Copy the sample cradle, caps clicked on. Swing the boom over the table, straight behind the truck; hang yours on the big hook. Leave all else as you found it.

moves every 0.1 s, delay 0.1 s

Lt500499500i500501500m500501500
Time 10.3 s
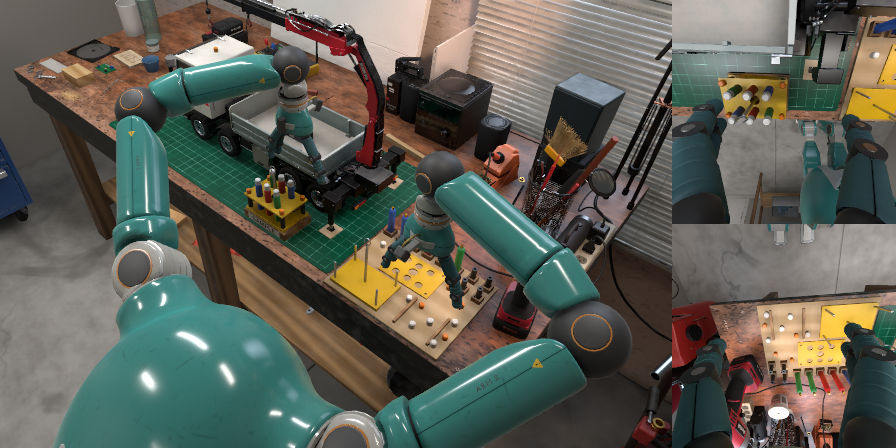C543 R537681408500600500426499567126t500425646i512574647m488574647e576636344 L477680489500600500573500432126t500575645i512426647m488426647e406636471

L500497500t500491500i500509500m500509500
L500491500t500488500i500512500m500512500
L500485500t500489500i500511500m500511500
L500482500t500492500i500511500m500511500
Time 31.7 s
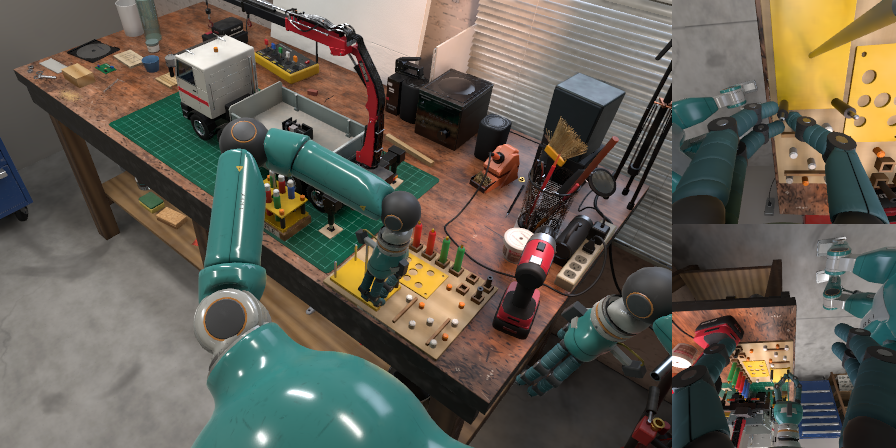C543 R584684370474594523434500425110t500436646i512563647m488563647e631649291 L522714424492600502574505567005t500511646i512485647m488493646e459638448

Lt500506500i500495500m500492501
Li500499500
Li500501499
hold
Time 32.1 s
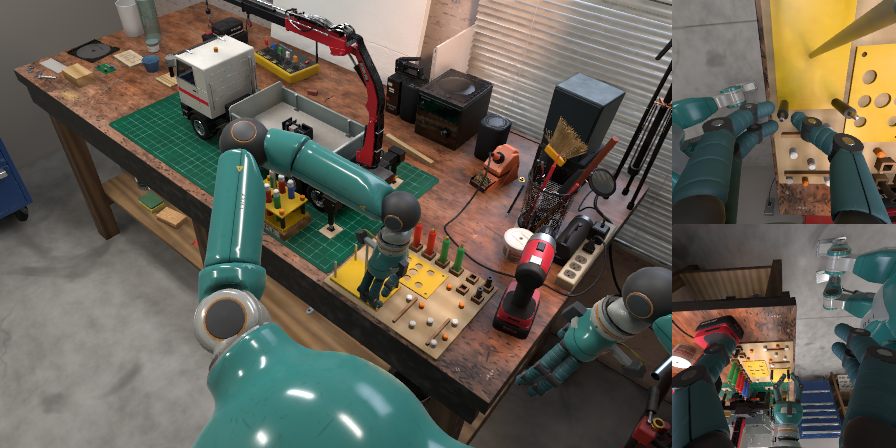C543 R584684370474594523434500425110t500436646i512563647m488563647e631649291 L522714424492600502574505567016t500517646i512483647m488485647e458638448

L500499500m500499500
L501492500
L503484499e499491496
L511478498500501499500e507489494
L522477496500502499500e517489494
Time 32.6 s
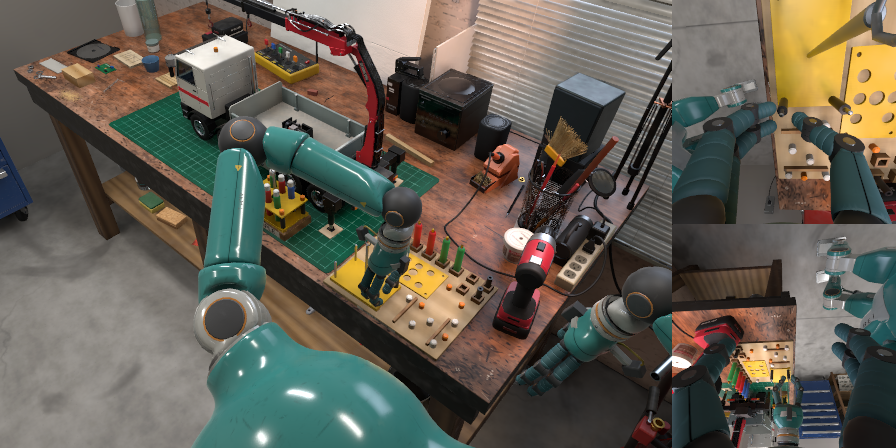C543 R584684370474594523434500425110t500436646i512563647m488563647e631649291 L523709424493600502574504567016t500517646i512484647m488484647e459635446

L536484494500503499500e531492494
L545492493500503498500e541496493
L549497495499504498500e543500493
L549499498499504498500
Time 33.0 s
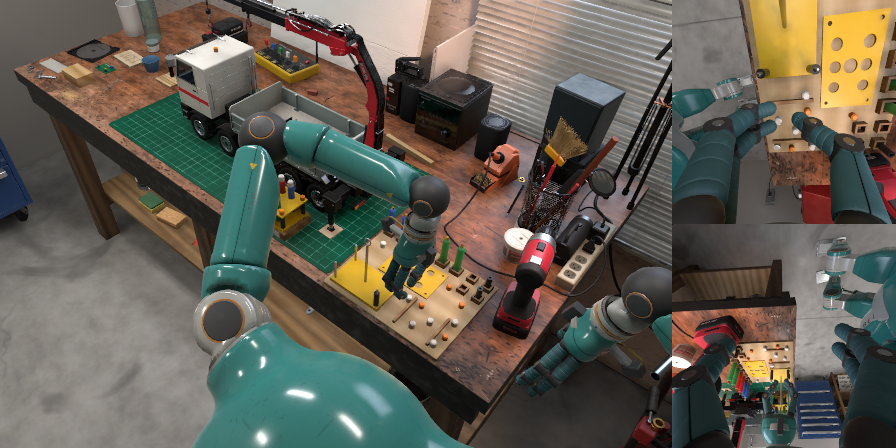C543 R584684370475594523434500425110t500436646i512563647m488563647e631649291 L539703421495600502577503563016t500517646i512484647m488484647e475633443

L549500503500503498500
L549501508500503497500
L547501512499504497500
L543502514499504497500
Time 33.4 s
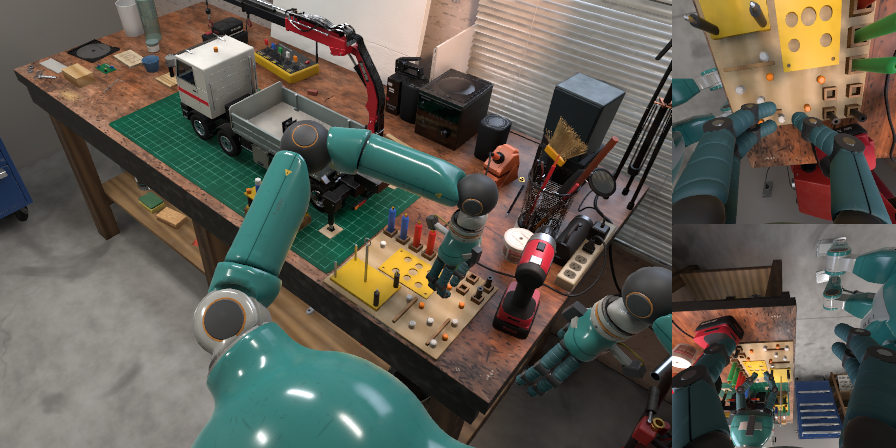C543 R584684370475594523434500425110t500436646i512563647m488563647e631649291 L560703424497600501581502559016t500517646i512484646m488484647e492637440

L536506514
L528509512501502498500
L517512507
L508513503500501499500
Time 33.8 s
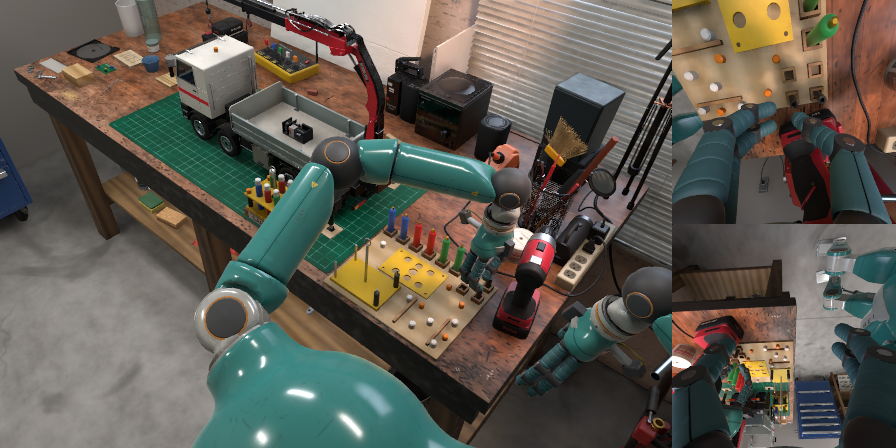C543 R584684370475594523434500425110t500436646i512563647m488563647e631649291 L574706429499600500583501556016t500517646i512484646m488484647e501642437

L502511501
L501507501
hold
hold
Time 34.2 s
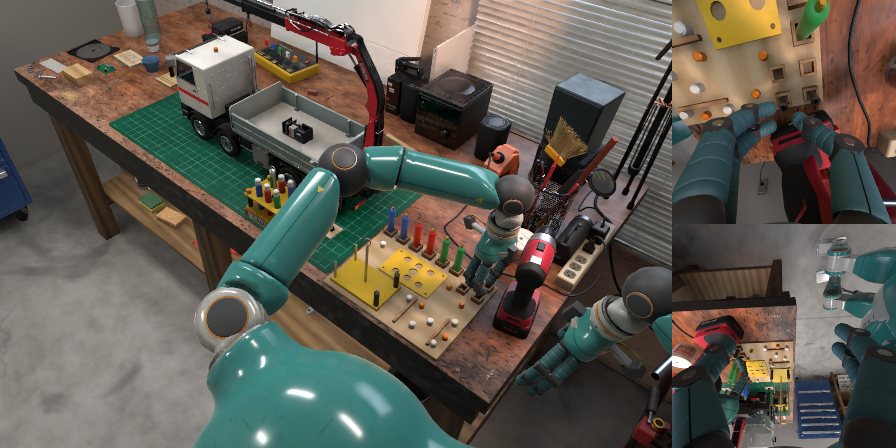C543 R584684370475594523434500425110t500436646i512563647m488563647e631649291 L576710430500600500583500556016t500517646i512484646m488484647e502644437

hold
L500507499
L500514499
L500515500
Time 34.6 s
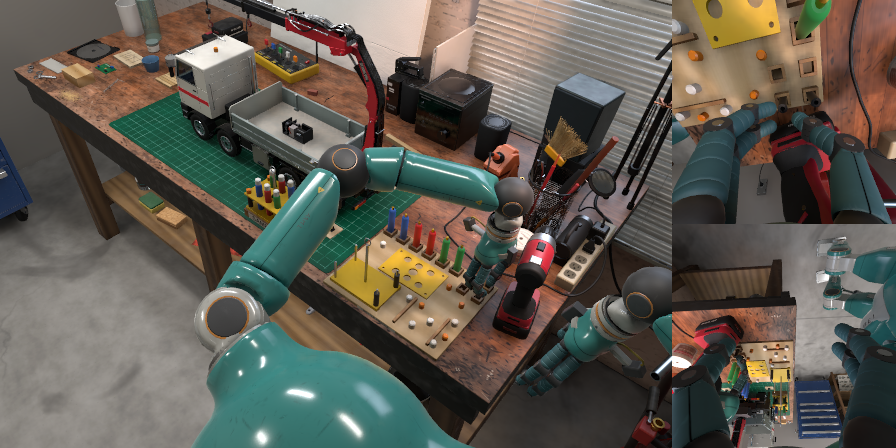C543 R584684370474594523434500425110t500436646i512563647m488563647e631649291 L576713429500600500583500556016t500517646i512484646m488484647e502645437

L500510500
L500505500
hold
hold
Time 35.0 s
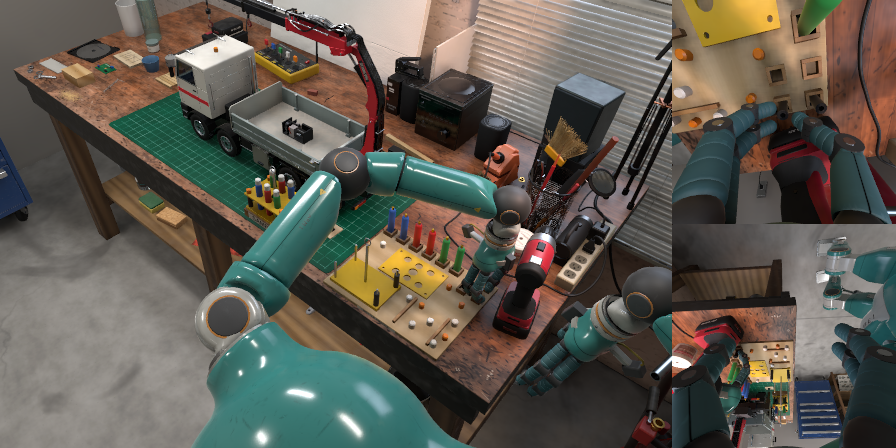C543 R584684370474594523434500425110t500436646i512563647m488563647e631649291 L576716429500600500583500556016t500517646i512484646m488484647e503647438

Lt500494500i500505500m500505500
hold
Lt500494500i500505500m500505500
Lt500494500i500505500m500506500
Lt500499500i500501500m500506500
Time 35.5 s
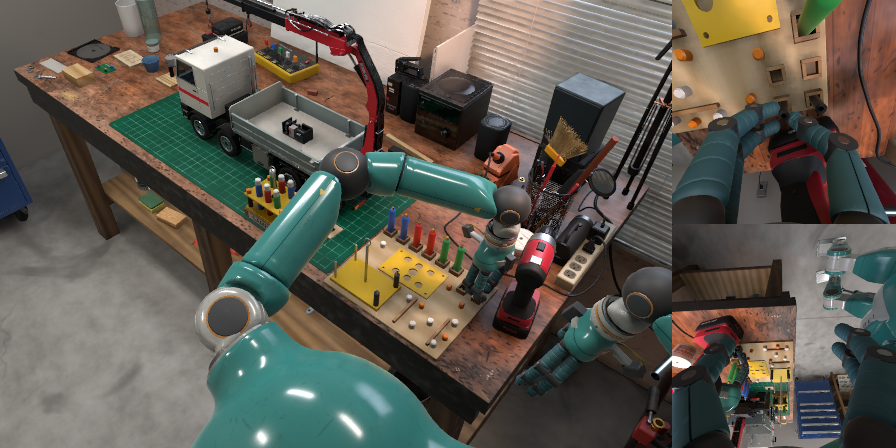C543 R584684370474594523434500425110t500436646i512563647m488563647e631649291 L576716429500600500583500556005t500511646i512488647m488490647e503647438

Lm500506500
Lt500496498i500503499m500501499
Lt500493497i500505498m500501498
L500496500t500494498
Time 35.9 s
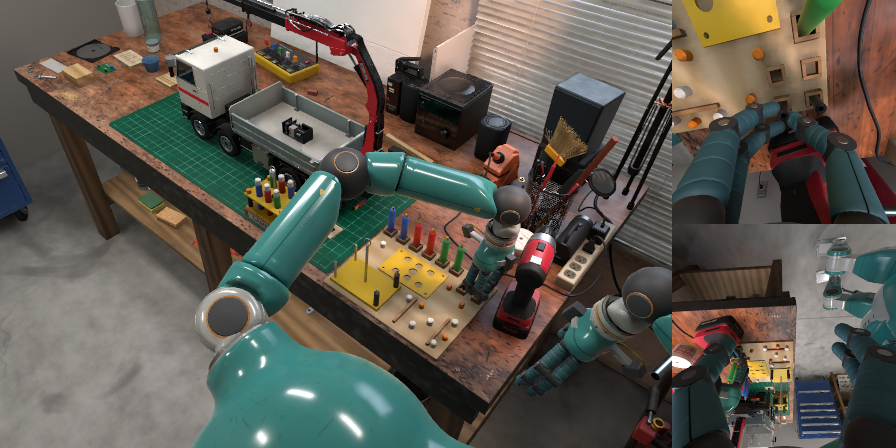C543 R584684370474594523434500425110t500436646i512563647m488563647e631649291 L576716429500600500583500556002t500510646i512488647m488494646e503647438

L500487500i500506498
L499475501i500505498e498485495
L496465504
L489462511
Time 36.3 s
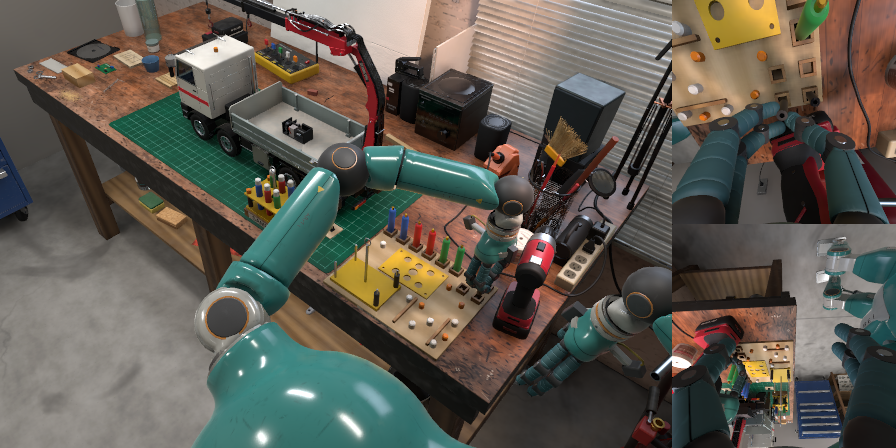C543 R584684370474594523434500425110t500436646i512563647m488563647e631649291 L575706430500600500583500556001t500509645i512487647m488495645e501641437

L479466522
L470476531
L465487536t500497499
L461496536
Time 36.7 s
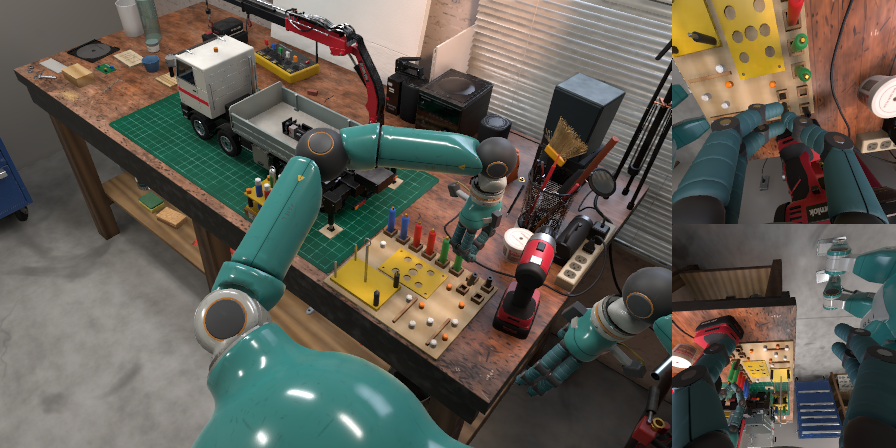C543 R584684370474594523434500425110t500436646i512563647m488563647e631649291 L563695442500600500583500556000t500506644i512492645m488494645e489637441

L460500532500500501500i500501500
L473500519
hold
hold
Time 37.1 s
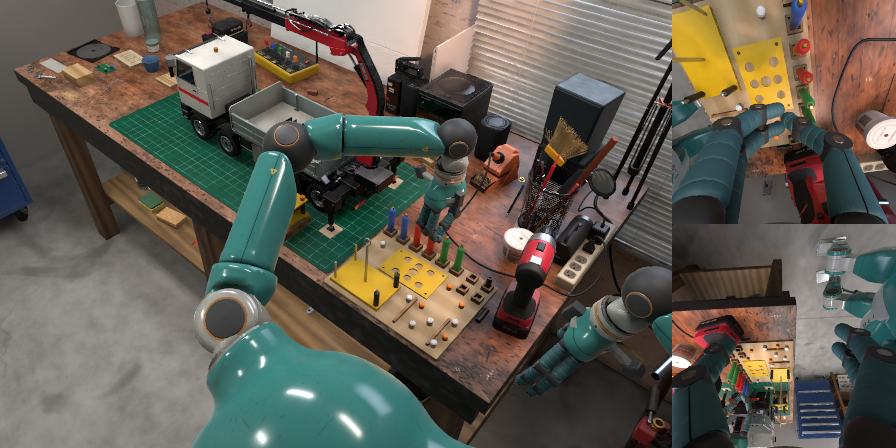C543 R584684370474594523434500425110t500436646i512563647m488563647e631649291 L552695451500600500583500556000t500505644i512493645m488494645e478638445

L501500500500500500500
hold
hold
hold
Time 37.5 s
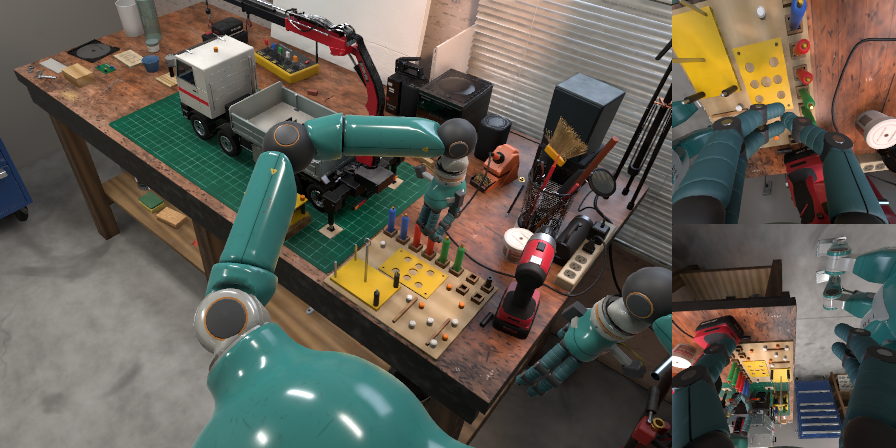C543 R584684370475594523434500425110t500436646i512563647m488563647e631649291 L552695451500600500583500556000t500505644i512493645m488494645e478638445

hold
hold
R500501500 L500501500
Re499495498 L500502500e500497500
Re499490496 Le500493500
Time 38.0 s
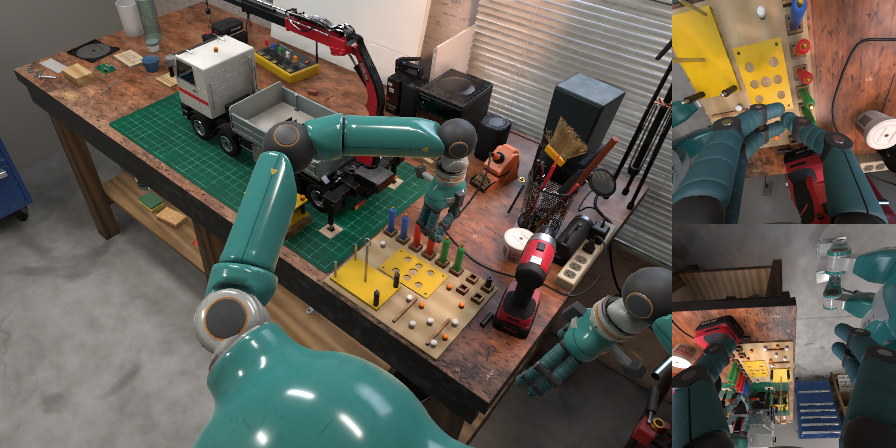C543 R584684370475594523434500425110t500436646i512563647m488563647e631649291 L552695451500600500583500556000t500505644i512493645m488494645e478638445

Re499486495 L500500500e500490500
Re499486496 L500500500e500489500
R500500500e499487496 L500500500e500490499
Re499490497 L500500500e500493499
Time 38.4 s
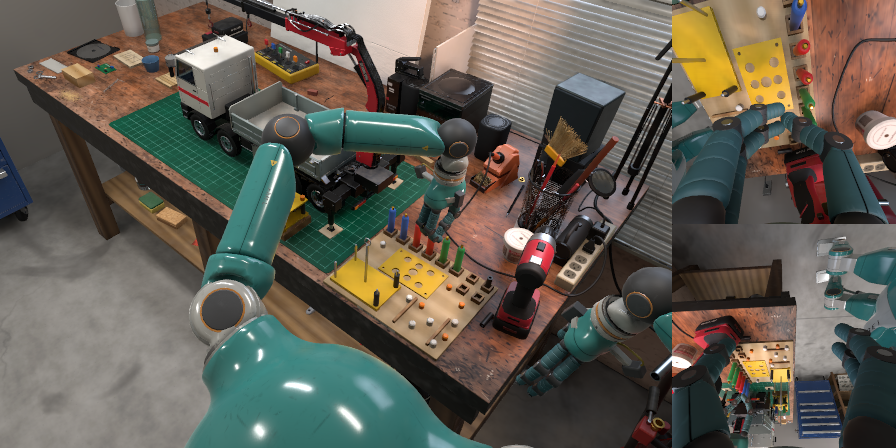C543 R584684370475594523434500425110t500436646i512563647m488563647e630643289 L552695451500600500583500556000t500505644i512493645m488494645e478633445

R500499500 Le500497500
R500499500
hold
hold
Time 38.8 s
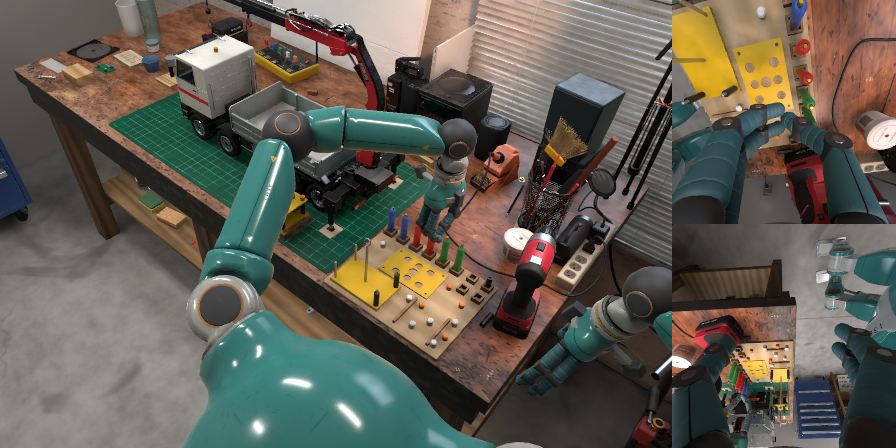C543 R584684370475594523434500425110t500436646i512563647m488563647e630641289 L552695451500600500583500556000t500505644i512493645m488494645e478632445

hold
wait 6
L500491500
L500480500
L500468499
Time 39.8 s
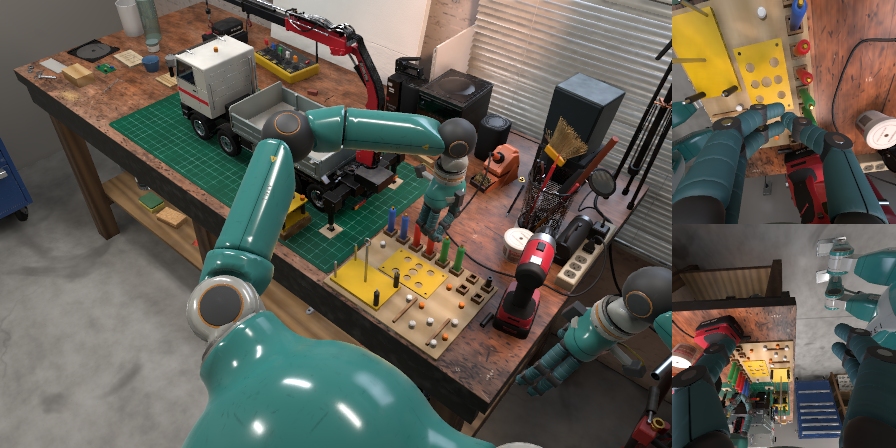C543 R584684370475594523434500425110t500436646i512563647m488563647e630641289 L552692451500600500583500556000t500505644i512493645m488494645e478631444

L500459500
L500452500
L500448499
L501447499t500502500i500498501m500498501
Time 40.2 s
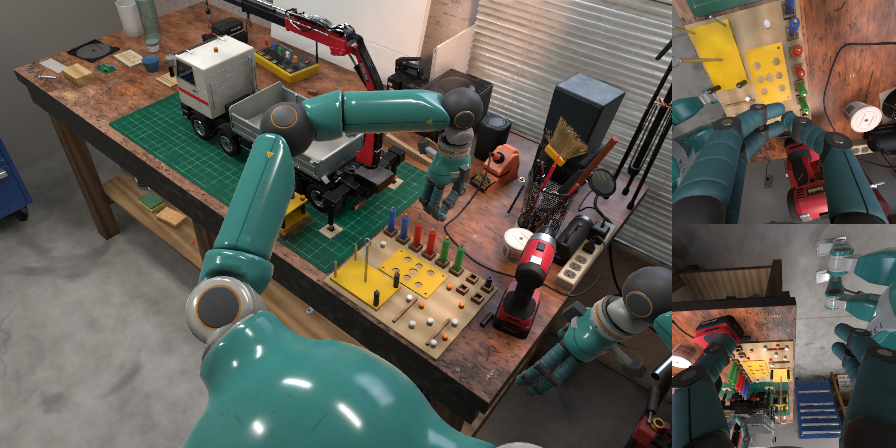C543 R584684370475594523434500425110t500436646i512563647m488563647e630641289 L552674451500600500583500556000t500505644i512493645m488494645e479624441

L503449499t500508501i500494501m500493501e512480483
L513459494498500499500t500511501i500492501m500490501e520485482
L526471488497500498500e530492481
L538485483496500497500e539500480
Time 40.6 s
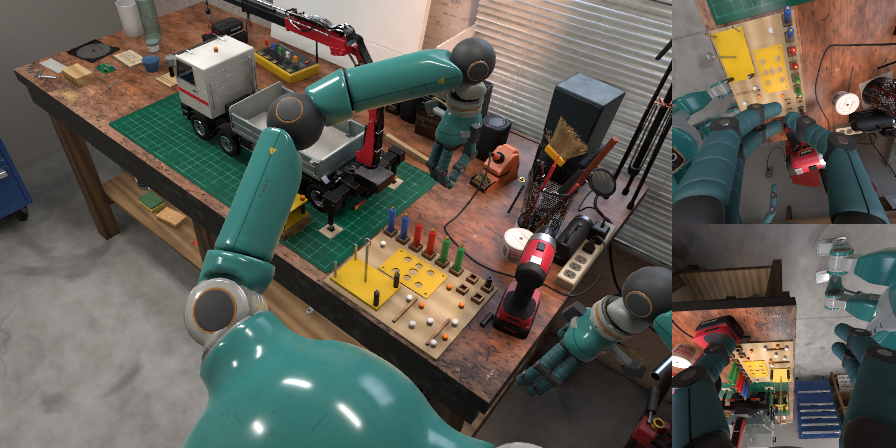C543 R584684370475594523434500425110t500436646i512563647m488563647e630641289 L555655449501600498583500556009t500513645i512487646m488487646e488618433

L546495480495500496500i500498500e544505477
L547501479495500496500t500501500
L544501480495500496500
L534515485496500497500
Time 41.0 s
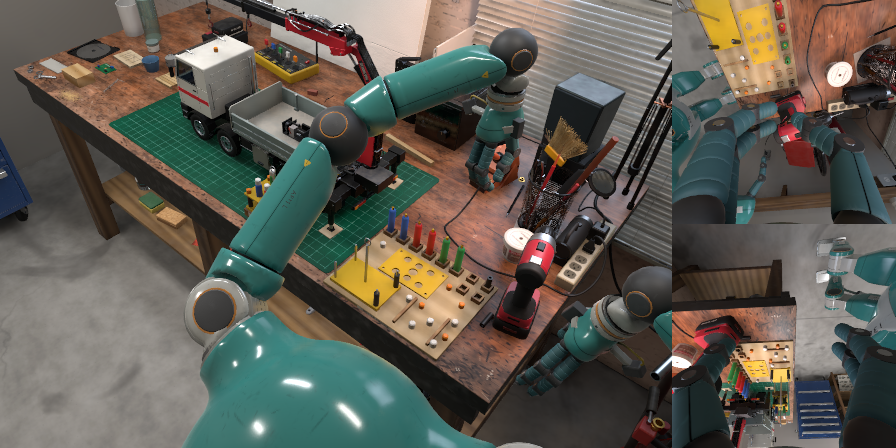C543 R584684370475594523434500425110t500436646i512563647m488563647e630641289 L574652441506599490583500556015t500517645i512484646m488484646e507621422

L522533491498500498500
L510546498
L502551501
L500553501
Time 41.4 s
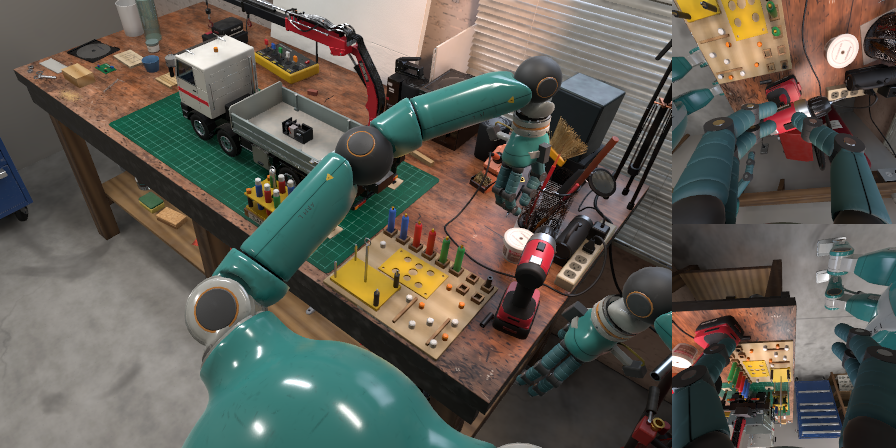C543 R584684370475594523434500425110t500436646i512563647m488563647e630641289 L583667437508599488583500556016t500517645i512484646m488484646e507629427

L500553500
L500553500
L500552501
L500547501499500500500
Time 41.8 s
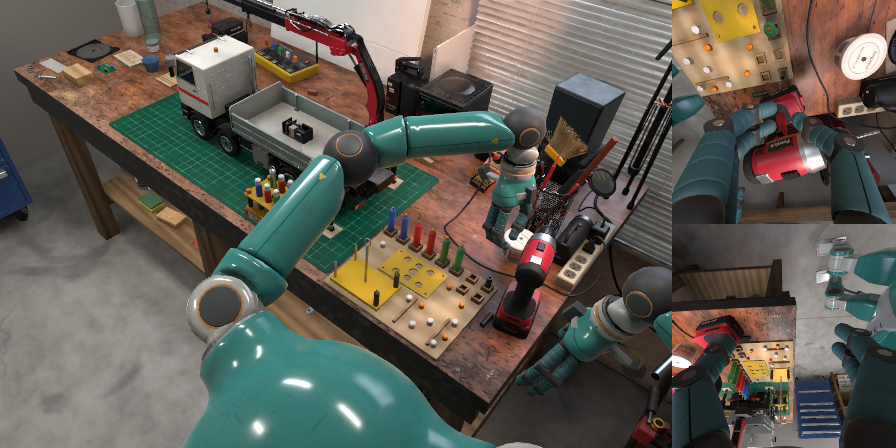C543 R584684370475594523434500425110t500436646i512563647m488563647e630641289 L583690437508599488583500556016t500517645i512484646m488484646e504638435

L500540500
L500532500e499511504
L500524500
L500515500
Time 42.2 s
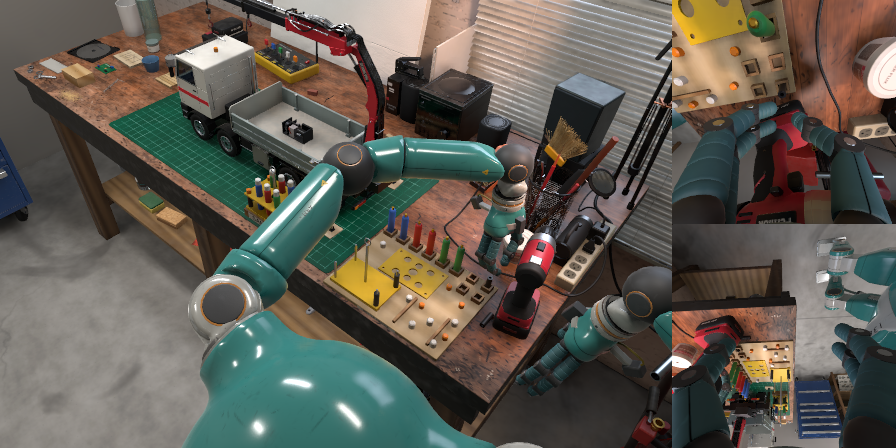C543 R584684370475594523434500425110t500436646i512563647m488563647e630642289 L583706437508599487583500556016t500517645i512484646m488484646e504644437

L500509500
L499505500
L500502500
hold
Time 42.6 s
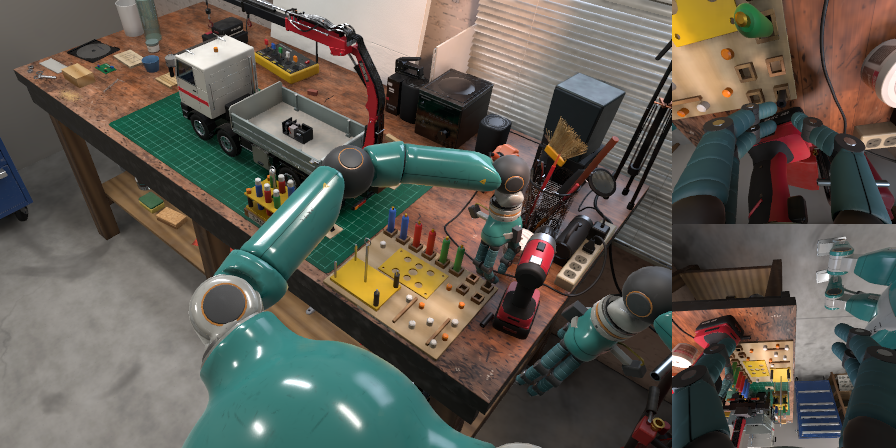C543 R584684370475594523434501425110t500436646i512563647m488563647e630642289 L583710437508599487583500556016t500517645i512484646m488484646e504645437

hold
L498506500
L497513500
L498514501
L500510501
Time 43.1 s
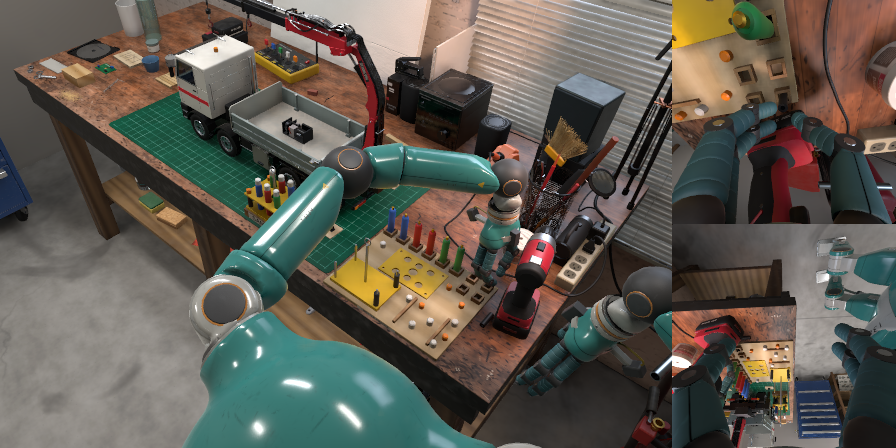C543 R584684370475594523434500425110t500436646i512563647m488563647e630642289 L582713437508599487583500555016t500517645i512484646m488484646e503647438

L500505500
hold
hold
Lt500496500i500504500m500504500
Lt500495500i500505500
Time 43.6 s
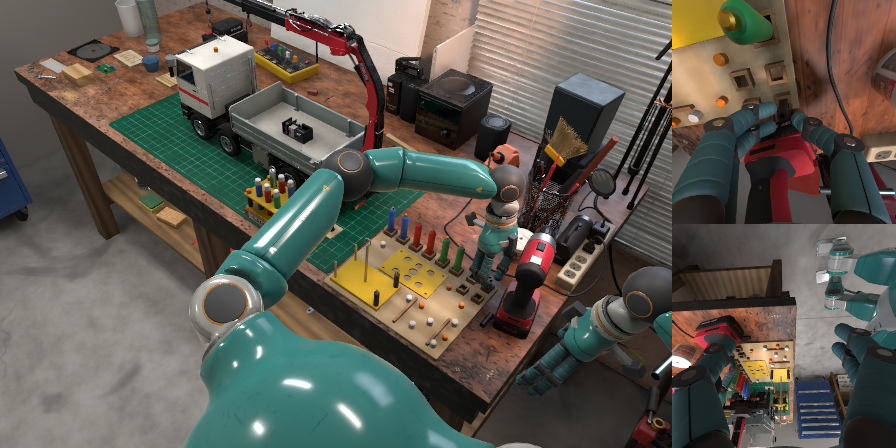C543 R584684370475594523434500425110t500436646i512563647m488563647e630642289 L582715437508599487583500556016t500517645i512484646m488484646e503647438

Lt500495500m500504500
Lt500495500i500505500m500505500
Lt500497500i500501500
Lt500501500m500505500
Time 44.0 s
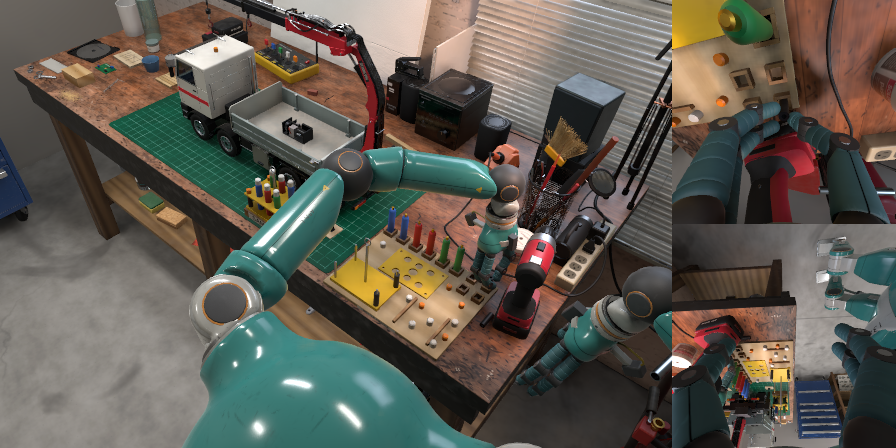C543 R584684370475594523434500425110t500436646i512563647m488563647e630642289 L582715437508599487583500556006t500512646i512488647m488489646e503647438

Li500500499m500505500
Lm500505500
Lt500495498i500503499m500500499
Lt500494498i500504499m500500499
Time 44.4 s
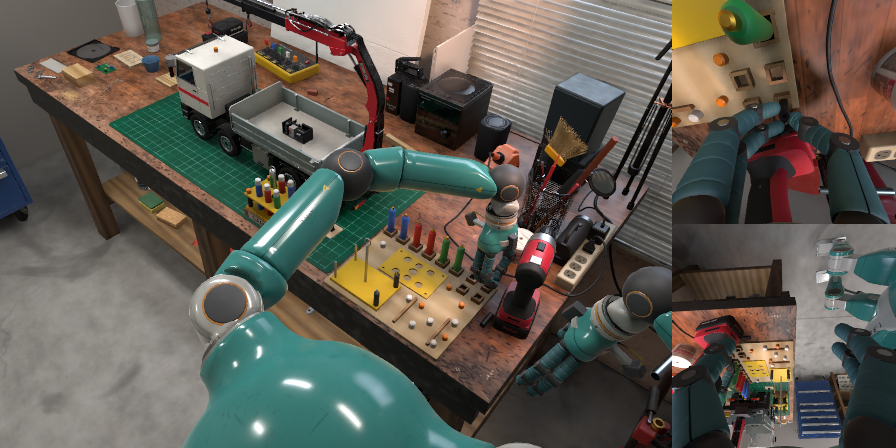C543 R584684370475594523434500425110t500436646i512563647m488563647e630642289 L582715437508599487583500556005t500513646i512488646m488495647e503647438

L500499500
L500491500i500505499
L500481500t500498499
L498470500i500505498
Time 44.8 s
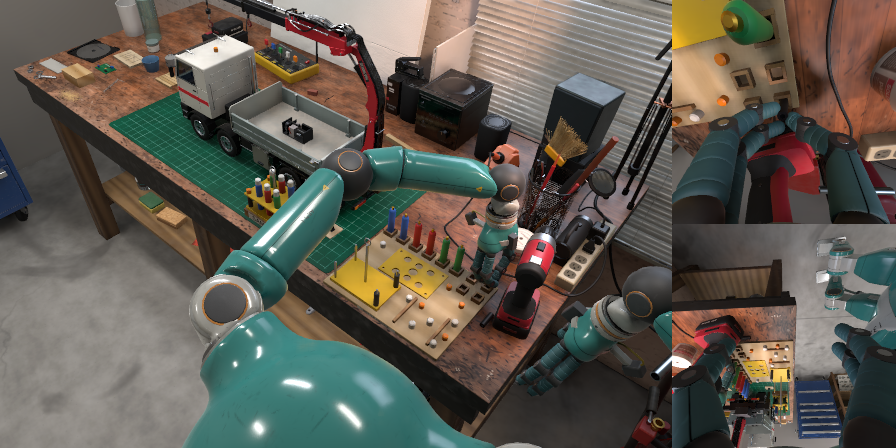C543 R584684370475594523434500425110t500436646i512563647m488563647e630642289 L582713437508599487583500556002t500510645i512488647m488494646e503646438

L495462501
L486456504
L476457506
L466464509
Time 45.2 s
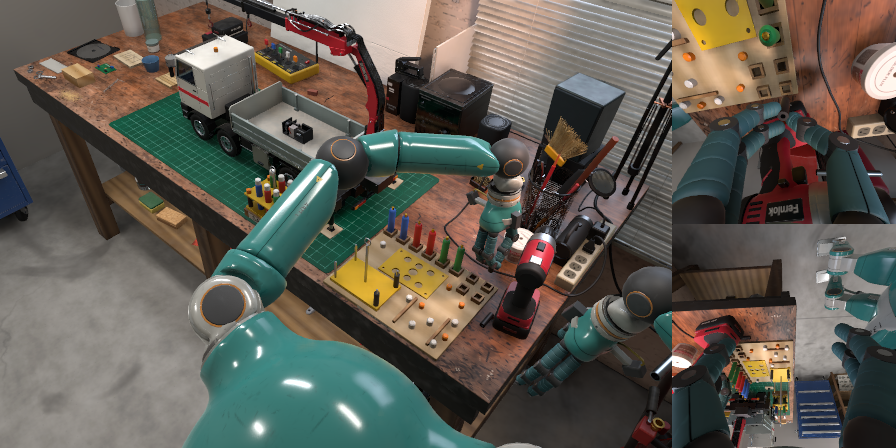C543 R584684370475594523434500425110t500436646i512563647m488563647e630642289 L578696438509599487583500556002t500511645i512489647m488494646e497637439

L459473511
L453481513
L450488514499500501500
L449494514e452493510
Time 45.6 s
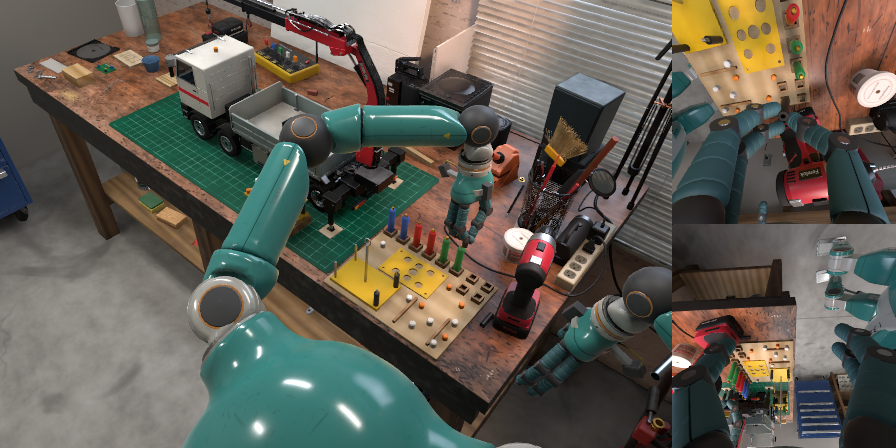C543 R584684370475594523434500425110t500436646i512563647m488563647e630642289 L559685443509599488583500556002t500511645i512489647m488494646e478631445

L450498514
L450501514500500501500
L449503514
L450505514
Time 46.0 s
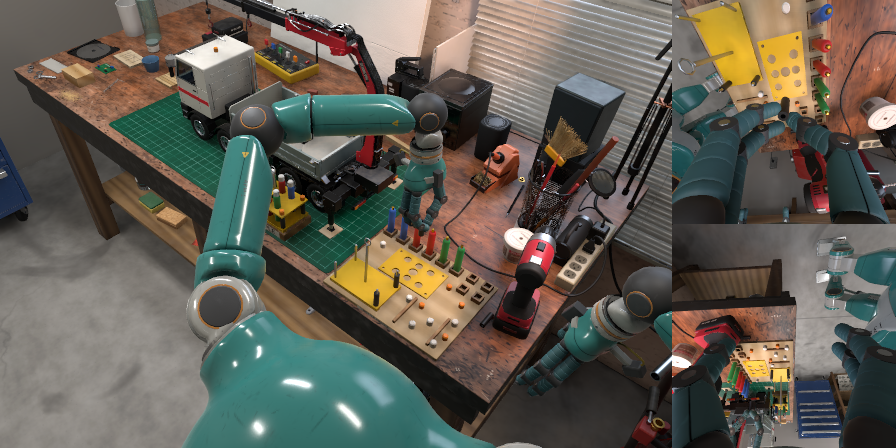C543 R584684370475594523434500425110t500436646i512563647m488563647e630642289 L538685449508599488583500556002t500511645i512489647m488494646e456631447

L451509513499500501500
L456514512
L463518511
L475521507e478506497
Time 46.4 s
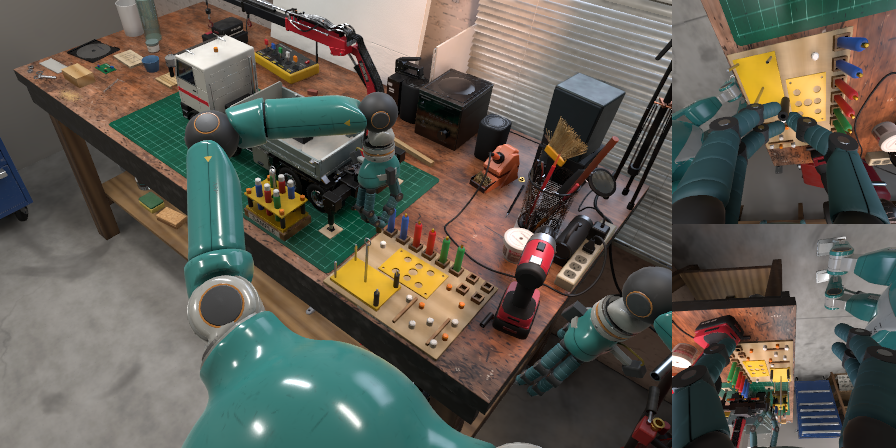C543 R584684370475594523434500425110t500436646i512563647m488563647e630642289 L517689454508599487583501556002t500511645i512489647m488494646e439635446

L486522504
L494518502
L498513501
L500507500
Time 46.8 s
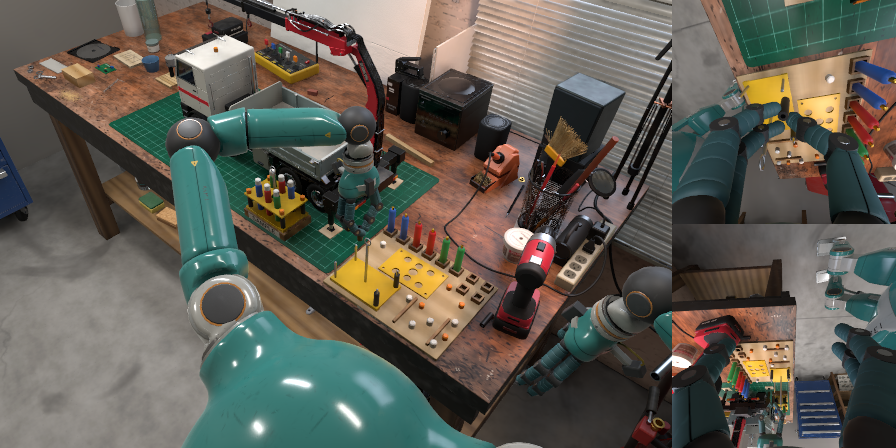C543 R584684370475594523434500425110t500436646i512563647m488563647e630641289 L512697456507599487583501556002t500511645i512489647m488494646e435637446

L500504500
L500502500
L500501500
L500501500
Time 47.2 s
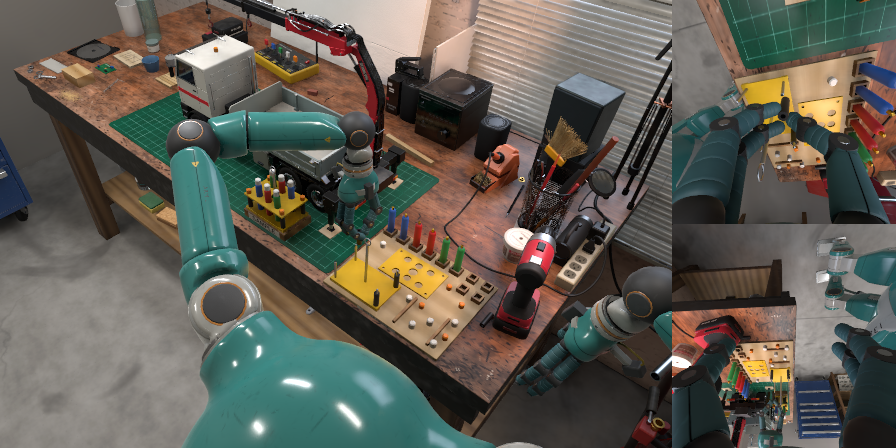C543 R584684370475594523434500425110t500436646i512563647m488563647e630641289 L512699456507599487583501556002t500511645i512489647m488494646e435638446

hold
hold
hold
L500500500501500502500
L498502501501500505500
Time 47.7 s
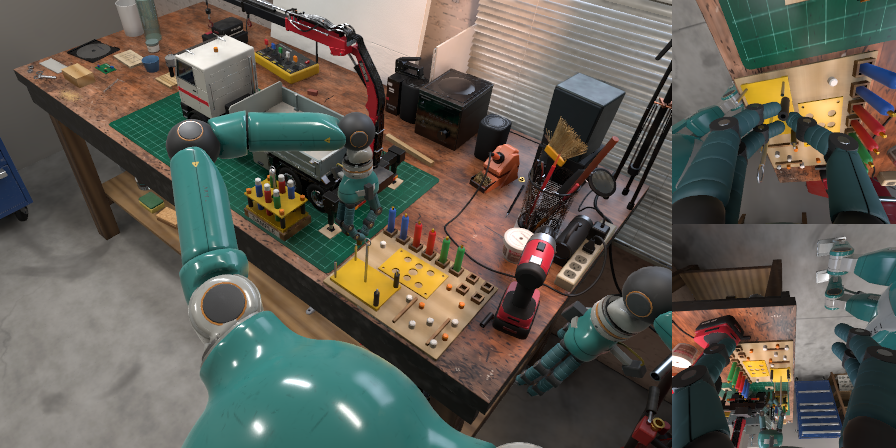C543 R584684370475594523434500425110t500436646i512563647m488563647e630641289 L512699456507599487583502556002t500511645i512489647m488494646e436638446

L497503501502500506500
L498504501
L500505500
L500506500
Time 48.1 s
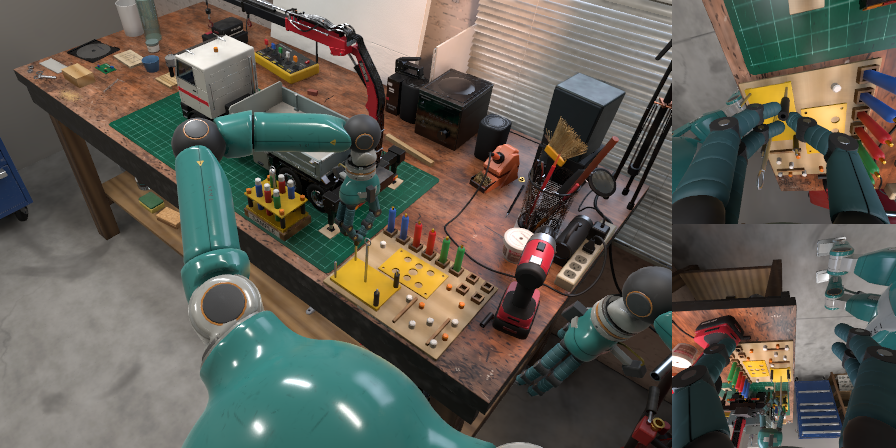C543 R584684370475594523434500425110t500436646i512563647m488563647e630641289 L511701456501599489583506556002t500511645i512489647m488494646e438638447

L500505500
L500503500
hold
hold
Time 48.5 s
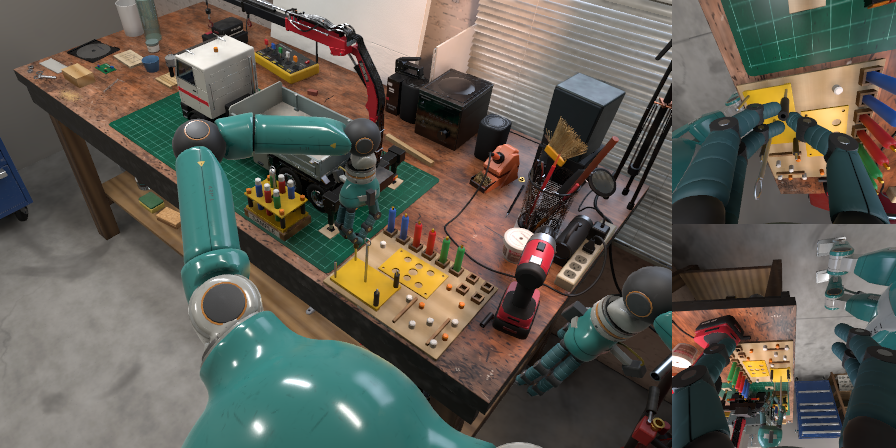C543 R584684370475594523434500425110t500436646i512563647m488563647e630641289 L511702456501599489583505556002t500511645i512489647m488494646e438638447

L500501500
L500507500
L500513500
L500518500
